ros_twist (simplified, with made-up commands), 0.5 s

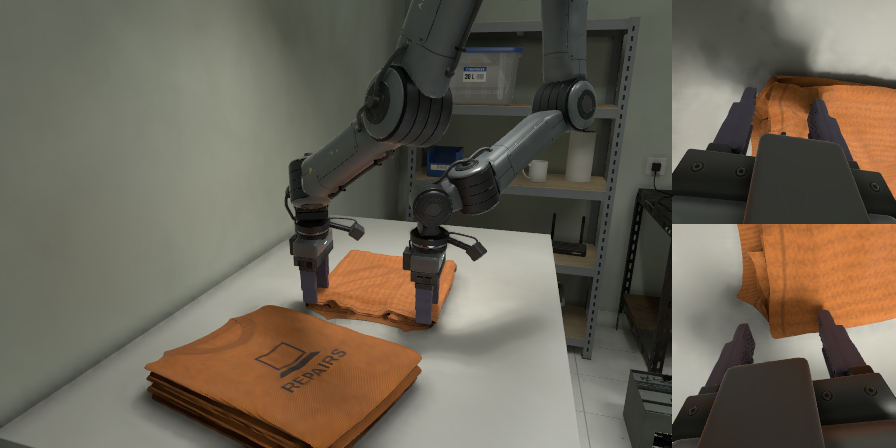R 174 0 42, 1 -11 -99, 14 -98 11, 68. L 403 25 42, 2 -13 -99, 14 -98 13, 55. Base. Camera -101 915 459, 44 -86 -26, -89 -46 1

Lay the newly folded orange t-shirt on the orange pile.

right_twist: {linear: {x: 0.000, y: 0.000, z: -0.034}, angular: {x: 0.00, y: 0.00, z: 0.00}}
right_gripper: {position: 0.068}
left_twist: {linear: {x: 0.000, y: 0.001, z: -0.036}, angular: {x: 0.00, y: 0.00, z: 0.00}}
left_gripper: {position: 0.055}
cmd_vel: {linear: {x: 0.000, y: 0.000}, angular: {z: 0.000}}
